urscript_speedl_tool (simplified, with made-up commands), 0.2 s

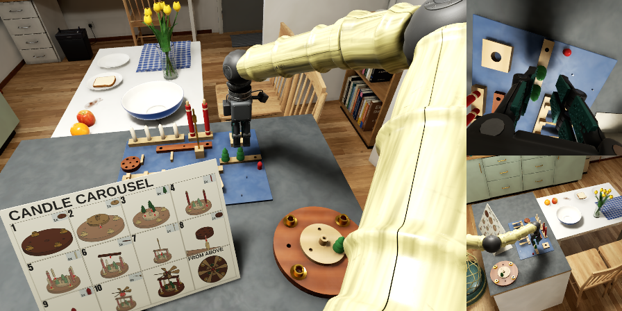R 3 581 698, 0 100 -1, 10 -1 -100, 33. Base. Camera 698, -2 69 73, 100 4 0

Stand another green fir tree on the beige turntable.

speedl(in_tool([-0.013, -0.029, 0.043, -0.01, 0.00, -0.03]), a=5)
rq_move(180)
set_base([0.000, 0.000, 0.00])
